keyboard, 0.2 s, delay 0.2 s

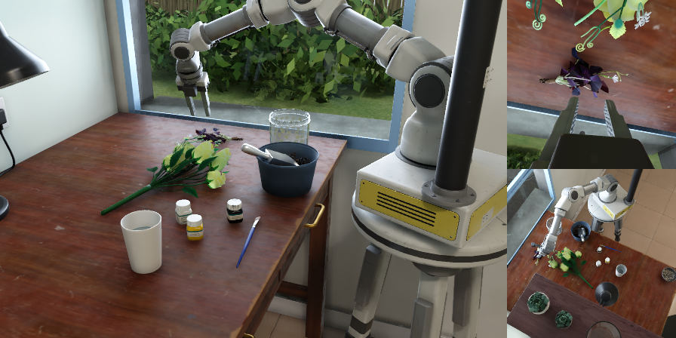R -160 456 1377, 9 88 46, -98 0 18, 33. Camera 567, 0 42 91, 100 1 0

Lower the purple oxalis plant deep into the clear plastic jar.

> d1 f23 w12 q1
